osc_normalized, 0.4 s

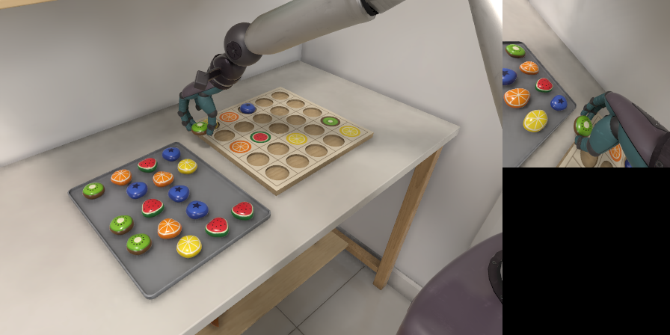R 711 153 814, 0 1 -100, 89 46 1, 36, tips 15 19 124, 24 70 126, 6 70 125, -10 43 56, -22 42 51. Camera 53 424 1256, 66 -41 -62, -53 -85 0

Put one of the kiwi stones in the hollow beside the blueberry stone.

[0.213, -0.558, -0.003, 0.007, -0.005, -0.217, 0.56, 0.000, 0.000, 0.000, 0.000, 0.000, 0.000, 0.000, 0.000, 0.000, 0.000, 0.000, 0.000, 0.000, 0.000, 0.000]
